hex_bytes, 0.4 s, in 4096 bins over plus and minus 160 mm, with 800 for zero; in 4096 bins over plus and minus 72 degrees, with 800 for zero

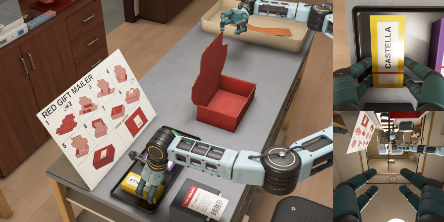R 249 658 1312, -48 0 -88, 88 0 -48, 42, tips 18 -29 131, 19 29 131, -19 29 131, -19 -29 131. L -58 896 691, -16 98 9, 48 0 88, 50, tips 19 32 131, 19 -34 131, -19 -34 131, -19 33 131. Base. Camera 1764, -1 64 77, 100 1 0

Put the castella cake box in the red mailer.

8008008008008008009E780080080080080080080080080080080080083489061F800800800AF8800800800800800800800800800800800800800800800
